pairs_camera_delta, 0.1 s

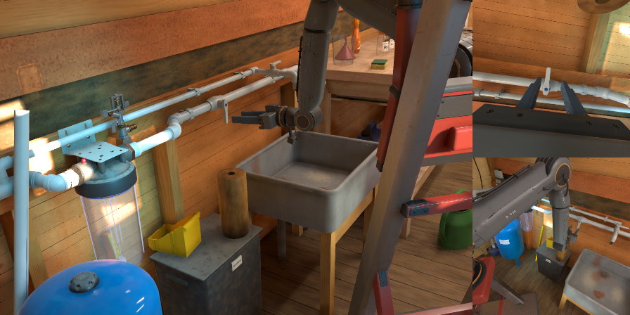R 14 -145 1608, -81 -6 59, -57 35 -75, 50. Camera 1372, -6 -92 -39

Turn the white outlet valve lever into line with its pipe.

position x=+7 y=+2 z=+13 rotation rx=+3.2 ry=-1.5 rz=+4.2 grip=+1
